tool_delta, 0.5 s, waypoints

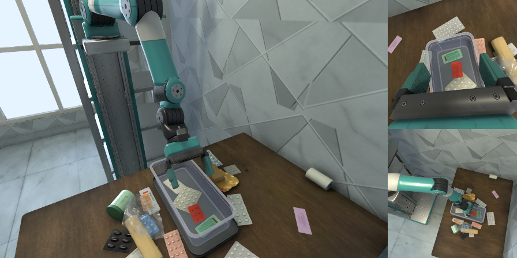R -8 386 391, 35 62 -70, -90 0 -44, 94. Camera 529, -1 51 86, 100 1 0

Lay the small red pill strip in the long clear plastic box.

R522501471500500499501
